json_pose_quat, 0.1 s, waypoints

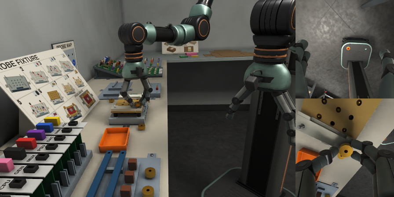R 561 -208 84, 0 0 -100, -98 19 0, 22, tips 0 -20 145, 12 20 146, -12 18 146. L 484 183 114, 0 0 -100, 0 -100 0, 126, tips 0 75 145, 12 -74 147, -12 -74 147. Base. Camera 941 367 348, -56 -75 -35, -79 61 -5
{"right": {"position": [0.561, -0.208, 0.084], "rotation": [0.001, 0.636, -0.772, -0.002], "gripper": 0.022, "thumb": [0.000, -0.020, 0.145], "index": [0.012, 0.020, 0.146], "middle": [-0.012, 0.018, 0.146]}, "left": {"position": [0.484, 0.183, 0.114], "rotation": [0.000, 1.000, 0.000, -0.001], "gripper": 0.126, "thumb": [0.000, 0.075, 0.145], "index": [0.012, -0.074, 0.147], "middle": [-0.012, -0.074, 0.147]}, "base": [0.000, 0.000, 0.000]}

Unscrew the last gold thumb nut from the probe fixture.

{"right": {"position": [0.561, -0.209, 0.084], "rotation": [0.001, 0.441, -0.897, -0.003], "gripper": 0.024, "index": [0.012, 0.021, 0.146], "middle": [-0.012, 0.019, 0.146]}, "left": {"rotation": [0.000, 1.000, 0.000, 0.000]}, "base": [0.000, 0.000, 0.001]}
